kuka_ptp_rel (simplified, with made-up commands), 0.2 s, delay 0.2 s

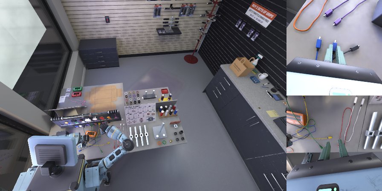R joints 132 67 -111 122 -85 82 -138, 412 -313 248, 7 2 -100, 20 -98 -1, 26. L joints 100 -4 -124 81 -87 94 11, 369 77 19, -15 60 -78, 97 24 0, 12. Torso joints 466. Base. Camera -70 -601 1642, 56 -11 -82, -15 -99 3

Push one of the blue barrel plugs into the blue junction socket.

L: PTP_REL {A1 4.20, A2 1.20, A3 0.31, A4 4.96, A5 -1.74, A6 0.95, A7 -4.68}
L: GRIP(0.0)
